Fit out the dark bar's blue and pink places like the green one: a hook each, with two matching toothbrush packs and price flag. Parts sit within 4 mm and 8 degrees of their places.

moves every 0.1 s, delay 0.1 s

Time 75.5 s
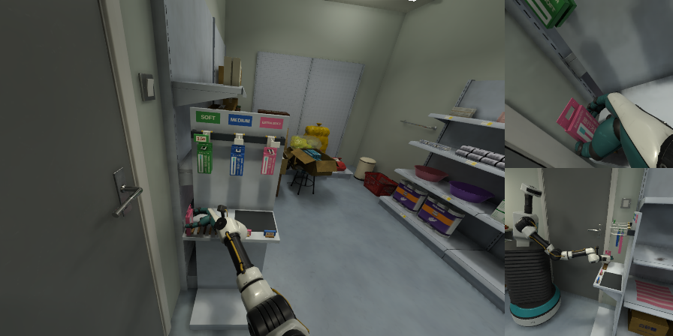C524 R448634402405529495494500600053t515512625i523580625m507580626r490540566l479539559e524618303 E465516

Rt501515498i500493499m500494498
Rr500500497l500500497
Rt501515498i499491499m499492498r500500497
Rr500500497l501500498
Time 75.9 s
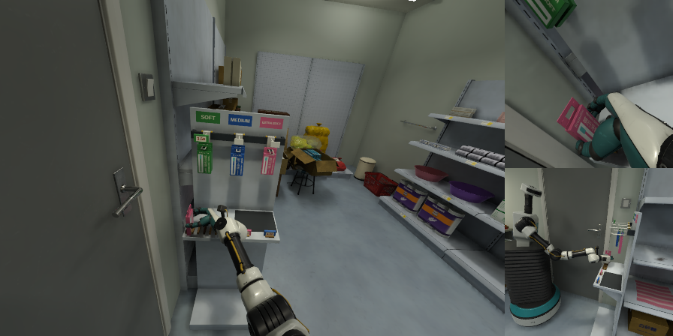C524 R448634402405530495494500600050t515514624i524579625m507579625r490540562l479539556e524618303 E465516

Rr500500497l501501498
Rm500492499r500500497l500501498
hold
R500491499r500501497l500500498
R501480499
R507470498500504500500l500501498
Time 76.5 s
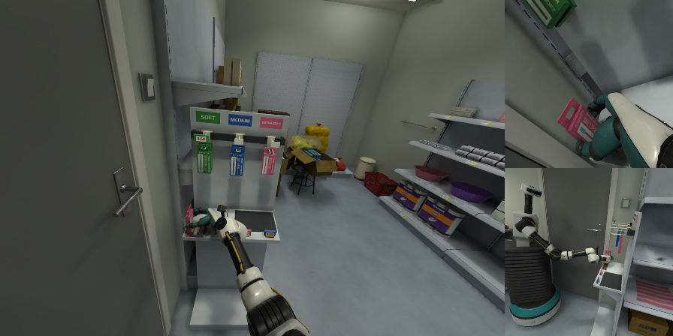C524 R448632402405529495494500600050t515514624i524579625m506579625r491541558l479540553e524618303 E465516

R517466497500510499500
R527467496500514500500r499501499l500501499
R533469496501517501500
R537471496501520501500
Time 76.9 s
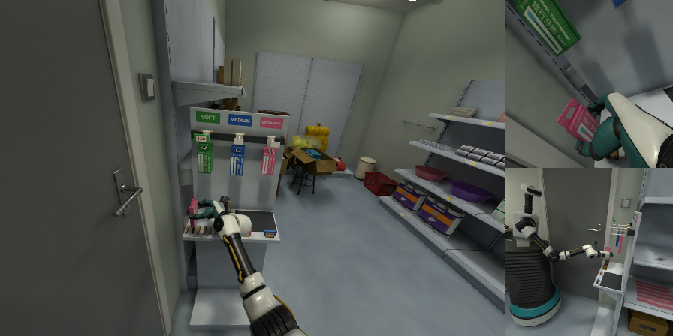C524 R457620402405530509509500600050t515514624i524579625m506579625r490542556l478541552e529624297 E465516

R537472496500520500500
R536472496500520500500
R537473496500520500500r500501500
R536473496501520501500
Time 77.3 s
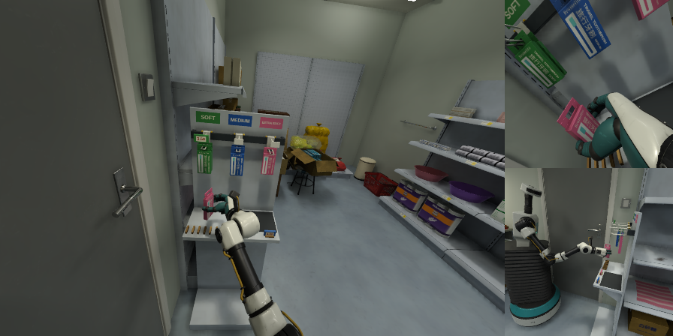C524 R472609402411530535537500593050t515514624i524579625m506579625r490542556l478542551e533629292 E465516

R536473497501520501500
R536473497500520500500
R536472497500520500500
R535473497501520500500
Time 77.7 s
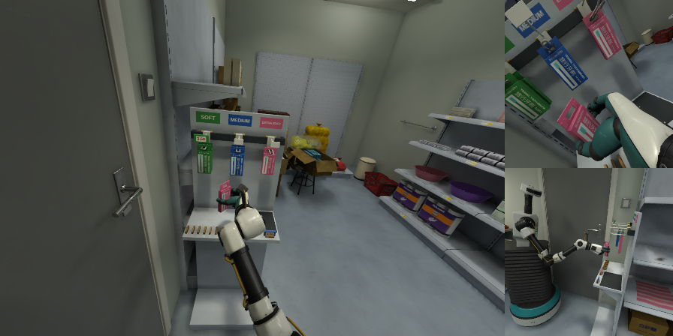C524 R488599402424529558561500579050t515514624i524579625m506579625r490542556l478542551e535629292 E465516

R535473498501520500500
R536472498500520500500
R536472498500520500500
R535472498500520500500
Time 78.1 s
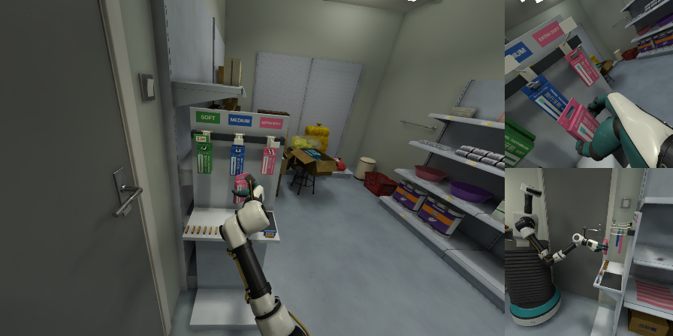C524 R503588402443529577580500560050t515514624i524579625m506579625r490542556l478542551e535627295 E465516

R535473498500520499500
R534473499500520499500
R533474500500520500500
R528475504500520500500
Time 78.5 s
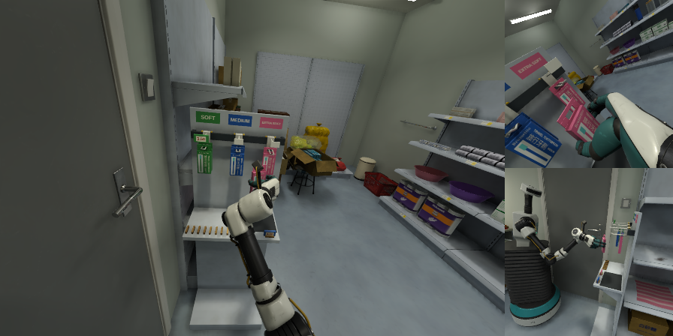C524 R518578402466528590594499535050t515514624i524579625m506579625r490542556l478542551e534622301 E465516

R520477511500519500500
R510482514500516500500
R502487514500513500500
R499492510500508499500
